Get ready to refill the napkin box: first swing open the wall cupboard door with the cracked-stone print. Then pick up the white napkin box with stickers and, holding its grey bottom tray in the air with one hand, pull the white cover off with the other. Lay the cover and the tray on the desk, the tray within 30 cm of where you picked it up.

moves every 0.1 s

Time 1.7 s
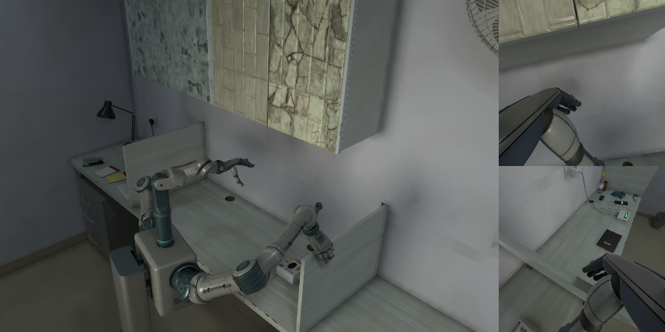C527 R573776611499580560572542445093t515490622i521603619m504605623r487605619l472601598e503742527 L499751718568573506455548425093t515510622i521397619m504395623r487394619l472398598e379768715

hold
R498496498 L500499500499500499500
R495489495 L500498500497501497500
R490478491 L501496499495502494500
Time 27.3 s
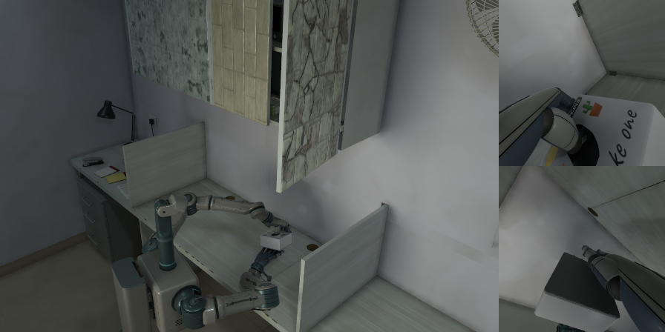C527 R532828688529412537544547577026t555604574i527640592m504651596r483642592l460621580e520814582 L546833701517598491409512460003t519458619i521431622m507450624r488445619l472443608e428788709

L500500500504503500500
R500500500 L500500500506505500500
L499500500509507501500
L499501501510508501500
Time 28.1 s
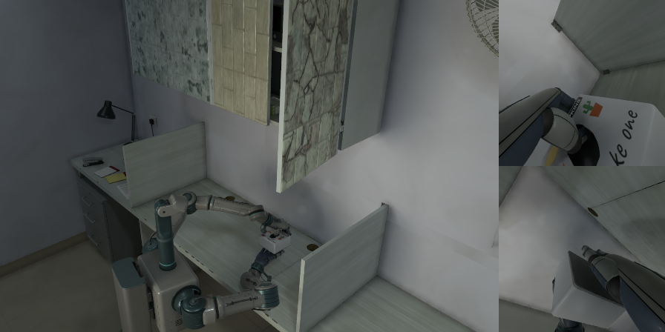C527 R532828688529412538544547577026t555604574i527640592m504651596r483642592l460621580e520814582 L545834702517598514403519484003t519458620i521431622m507450624r488445619l472443608e428786709

L500500500505504501500
hold
hold
hold
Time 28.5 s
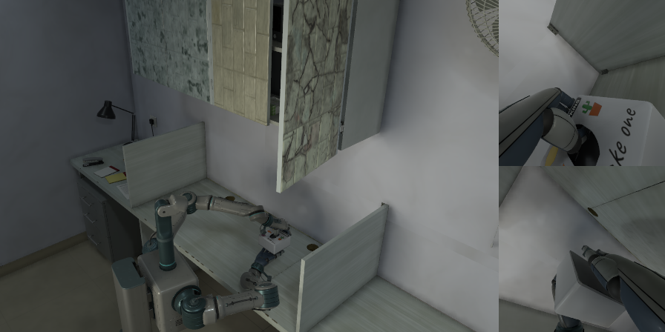C527 R532828688529412538544547577026t555604574i527640592m504651596r483642592l460621580e520814582 L545834702517597516403519487002t517458620i521431622m503450624r488445619l472443608e428785708

hold
L500501500
L500503500
L500505500
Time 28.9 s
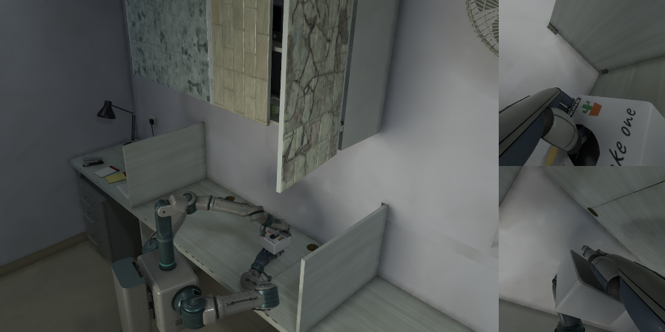C527 R532828688529412538544547577026t555604574i527640592m504651596r483642592l460621580e520814582 L545835702517597516403519486002t517458620i521431622m503450624r488445619l472443608e428786708

L500505500501500500500
L500505500
L500506499
L499506499
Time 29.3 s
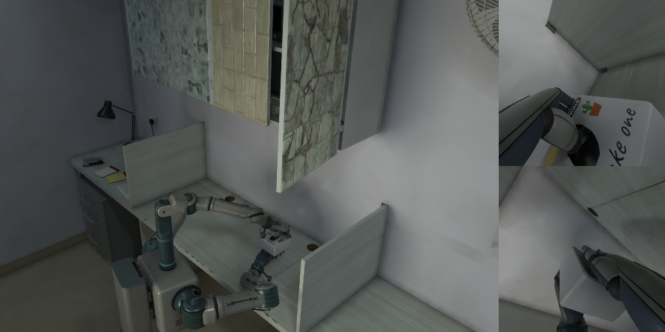C527 R532828688529412538544547577026t555604574i527640592m504651596r483642592l460621580e520814582 L545837702517597517403519487002t517458620i521431622m503450624r488445619l472443608e428786709

L500505500
L500505500
Rt499500500 L500506500
L500506500
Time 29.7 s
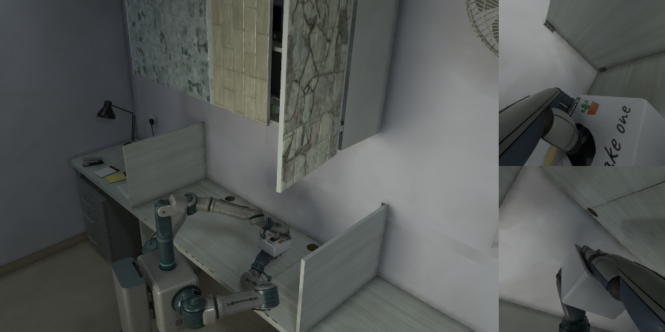C527 R532828688529412538544547577026t555604574i527640592m504651596r483642592l460621580e520814582 L545839702517597517403519487002t517458619i521430622m503451624r488445619l472443608e428787709

R500500500 L500499500
Rt501500500r500499501
Rt502500500
Lt497496499i500501500
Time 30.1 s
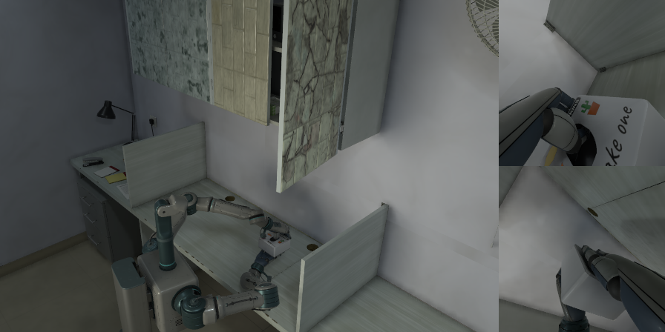C527 R532828688529412537544547577026t556604574i527640592m504651596r483641593l460621580e520814582 L545839702517597517403519487002t517458619i521430622m504451624r488445619l472443608e428787709

hold
hold
Lt498496499m501510494
L499500500499499500500t499498500m501504498
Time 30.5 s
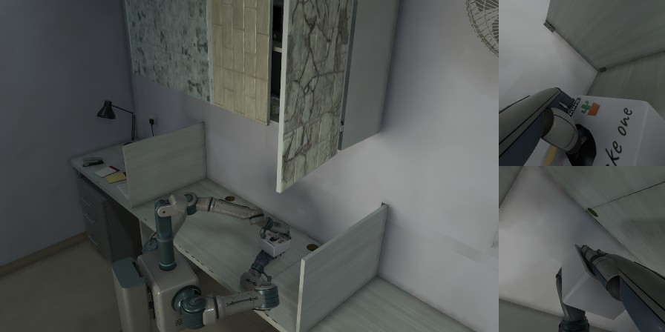C527 R532828688529412538544547577026t556604574i527640592m504651596r483641593l460621580e520814582 L545839702517597517403519486002t517458620i521431622m502451624r488445619l472443608e428787709

Rt500500501 L499501501495495501500t500501500i500499500m500499500r500499500l500499500
L500501502491491502500t500503500i500497500m501497500r500497500l500497500
Rr500499501 L500500502489488502500t500505500i500495501m500496500r500495500l500495500
Rt497501500 L500500502488486502500i500498500m500497499l500495500
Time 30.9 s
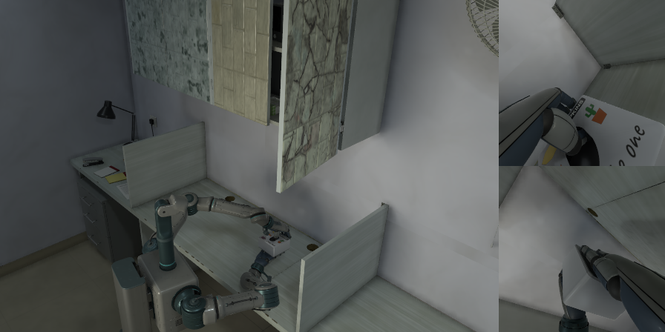C527 R532828688529412538544547577027t556603575i527640592m504651596r483641592l460621580e520814582 L545839702513599505406514470009t517461620i521427622m503446624r488441619l473439608e429787708

L500501502487486502500t500503500i500503500m501498500r500497500l500496500
Rt499500500r500499502 L500501503487487502500i500507499l500499500
L500502503489488503500i500509499
Rt501500500 L500503502491490504500t500501500i500509499
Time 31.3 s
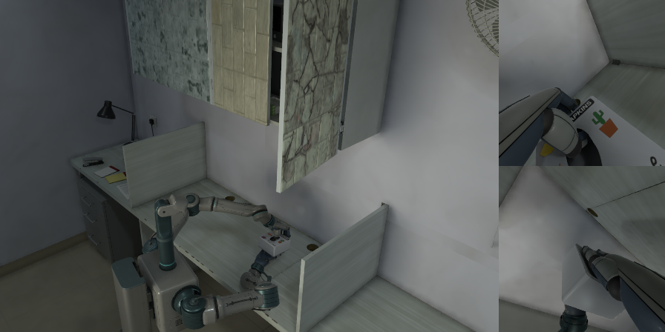C527 R532828688529412538544547577026t554604574i527640592m504651596r483641593l460621580e520814582 L545840703509599490413503451008t517463620i521435622m504445624r488439619l473437608e431788707

Rr499500500 L501505500493493505500i500507500
Rt501500500i499500500 L501506500495497505500m500501499
Rr499501499 L501504500498499503500
Rt502499500 Lt500502501
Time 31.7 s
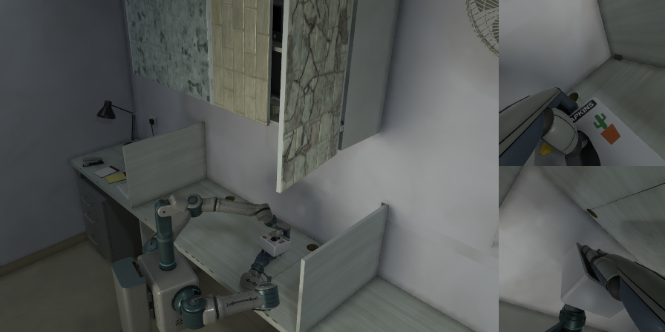C527 R532829688529412538544548576027t555605574i527641591m504651595r482643591l460621580e520814582 L545841703504599484415495447005t517463619i521440622m504444624r488439619l473438608e435788706

Rt502499501i499499502
Rr500500499
Rr500500501 L499502500
Rt502498501i499498502
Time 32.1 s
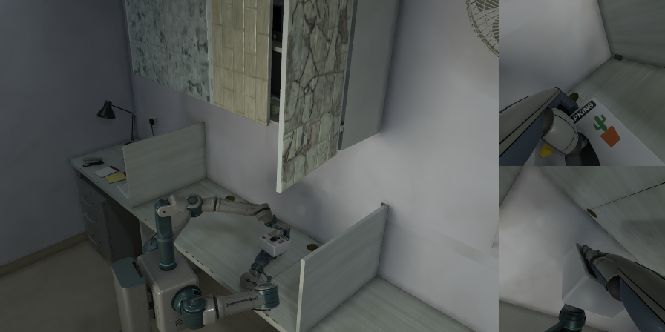C527 R532829688529412538544548576027t555604574i527641591m505652595r482643591l460621580e520814582 L545841703504599484415495447005t517463619i521440622m504444624r488439619l473438608e435788706

Rt502499501i499497503
Ri499498502 Lt501503502m499502500
hold
Lm500502499
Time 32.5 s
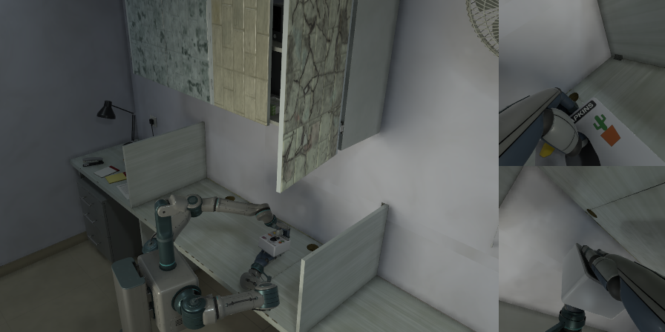C527 R532829688529412538543548576027t556604574i527641591m505652595r482643591l460621580e520814582 L545841703504599484415495447005t517463620i521440622m503445624r488439619l473438608e434788706

Rt501499501i499498503m499499501r500499501
Rm499498501
hold
Rm500496503r500497502
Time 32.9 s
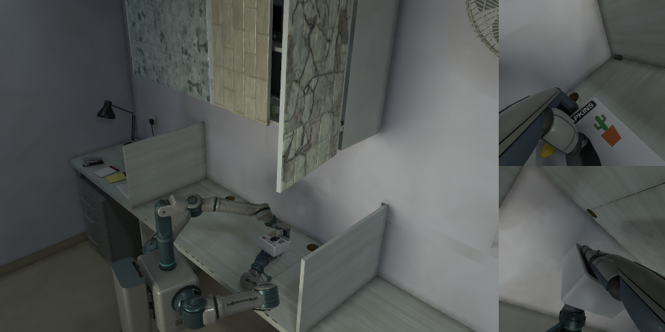C527 R532829688529412538544548576027t556604574i527641591m504651595r482643591l460621580e520814581 L545841703504599484415495447005t517463620i521440622m503445624r488439619l473438608e434788706

Ri500499502m500499501r500497503 Lt500504501
Rm500499500
Rm500497504r501496504
Rt500500501i500498502
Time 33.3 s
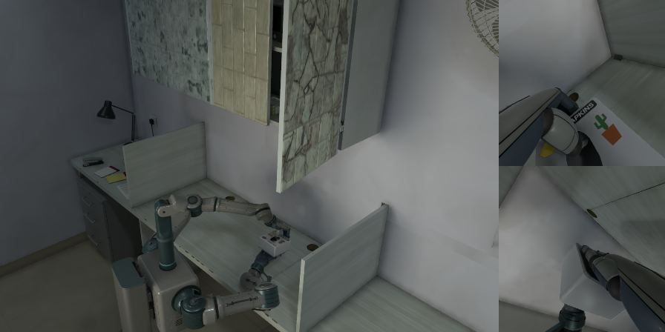C527 R532829688529412538543548576027t556604574i527641592m504650595r482641592l460621580e520814581 L545841703504599484415495447006t517464620i521440622m503445623r488439619l473438608e434788706

Rm500497505r501496504
Rm500499501r501498503
Rt501499500i499497503m500498502
Rt500500501m500498503
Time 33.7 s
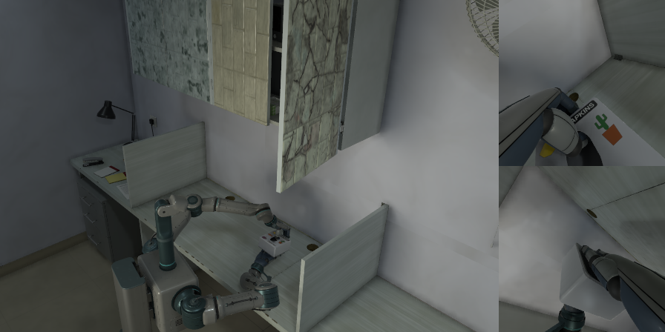C527 R531829688529412539543548576026t556604574i527640592m504650596r483641593l460621580e520814582 L545841703504599484415495447006t517464620i521440622m503445623r488439619l473438608e434788706

Rm500499502r500497504
Rm500499502 Lt499503501m501501500
Rt499500501i499497504m500496504
Rr501498502
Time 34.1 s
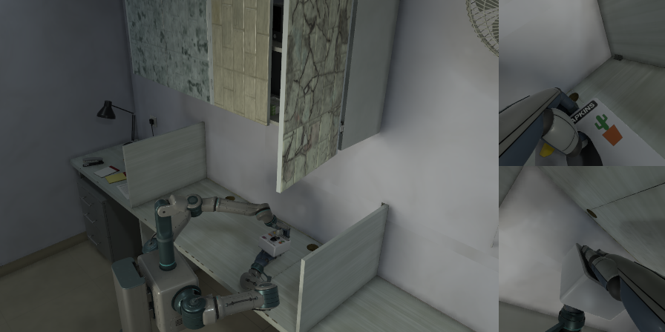C527 R532829688529412539543548576026t556604575i526640593m504649597r482640594l460621580e520814581 L545841703504599484415495447006t517464620i521440622m504446624r488439619l473438608e435788706

Rr501499502
Ri500498502m500497504
Rm500498503r501499501
Rr501498503 Lm499500500
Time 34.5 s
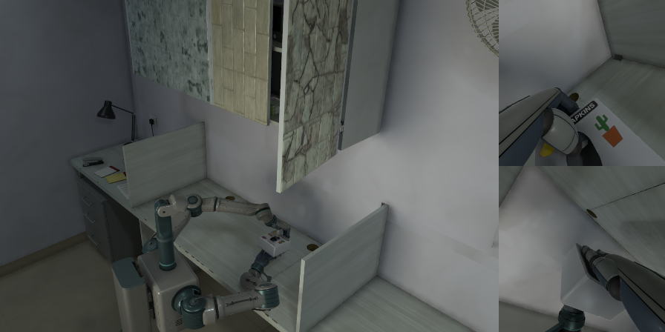C527 R532829688529413539543548576026t555604575i527640592m504649597r483641594l460621580e520814581 L545841703504599484415495447006t517464620i521440622m504446624r488439619l473438608e435788706

Rm500497504r501496504
hold
Rt501500500i500498503r501497503
Rm500498503r500500499 Lt498501503i500499501m501504499r500504500l500507499
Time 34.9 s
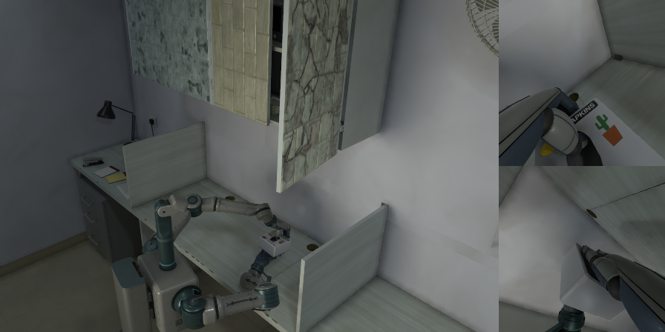C527 R531829688529413539543548576026t556604574i527640593m504649598r483640594l460621580e520814581 L545841703504599484415495447006t517464620i521440622m503445624r488439619l473438608e435788706

Ri500498502r500501499 Lt498500502
Rt501499500i500499501m500498502 Lt498499502m501502499r500504500
Lt499498501i500502500r500504500
Rt500499501i500498503m500498502 Lt499497501i500504499r500504500
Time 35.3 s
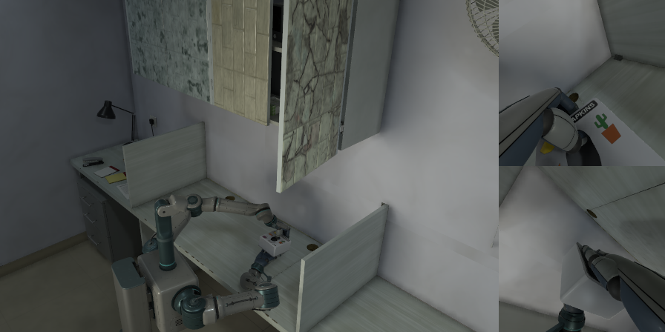C527 R532829688529412539543548576026t555604574i527641591m505650597r483642593l460621580e520814581 L545841703504599484415495447004t517462622i521440622m504444624r488445619l473444607e435788706

Rt499500501m500497504 Lt499497501i501504499r500504500
Rt502499501 Lt498497501i501500500l500495501
Rt501499501i500496504 Lt499501500i500496501r500499500
Ri500496505 Lt501484492i499506498m500509496r501503499l500497500
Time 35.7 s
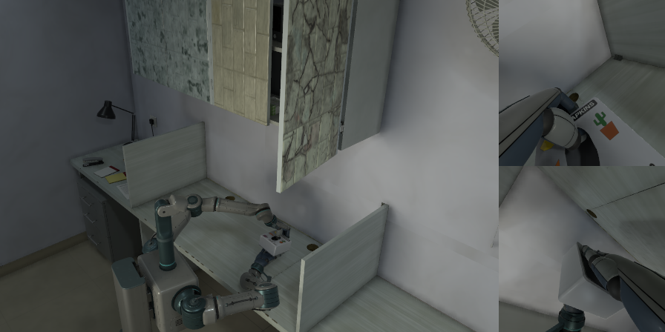C527 R532829688529413539543548576026t555604574i527641592m505650597r483641593l460621580e520814581 L545841703504599484415495447002t517459622i521439622m504444624r487446620l473440608e434788706

Ri500496504r500500499 Lt504469480i499517494m501514493r501506498l500503500
Rt499500501i499497503m500496504 Lt506461471i499523491m501518491r501507497
Rt500500501i500498502m500497503 L500503500t506463472m501517490l500501500
Rt500501500i499497503 Lt505464473r501506497l500502500
